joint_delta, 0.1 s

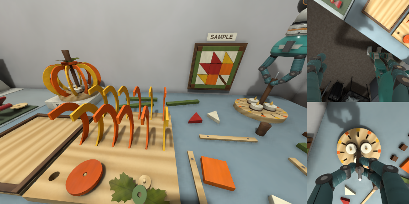R joints 24 108 -35 86 110 -71 169, 343 -617 118, 0 0 -100, -100 -6 0, 3, tips 0 -11 144, 12 10 145, -12 8 145. L joints 107 110 -70 124 -61 101 -49, 299 371 316, 0 0 -100, 0 -100 0, 126, tips 0 75 145, 12 -74 147, -12 -74 147. Torso joints 475. Base. Head -25 29. Camera 190 -38 234, 79 -37 -48, -43 -90 0

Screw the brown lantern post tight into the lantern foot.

R499500499498501500498497t500504498i500497499m500498499 L501500501500500501501500 B500500500
